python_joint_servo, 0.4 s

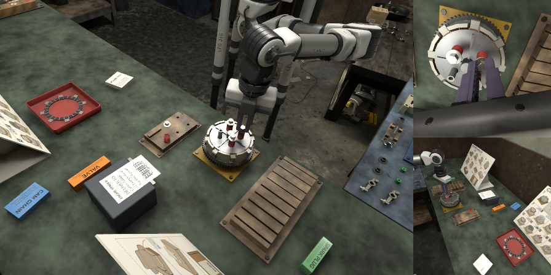R joints -67 104 75 106 72 100 131, 689 94 119, 0 0 -100, -11 99 0, 11. Torso joints 543. Base. Camera 1192 152 610, -64 -20 -74, -36 93 7
arm.servo_j([-1.174, 1.818, 1.312, 1.853, 1.257, 1.741, 2.288])
arm.gripper.move(0.011)
torso.move(0.543)
base.move(0.000, 0.000, 0.000)

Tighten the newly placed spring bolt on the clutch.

arm.servo_j([-1.160, 1.770, 1.280, 1.855, 1.293, 1.787, 2.832])
arm.gripper.move(0.026)
torso.move(0.544)
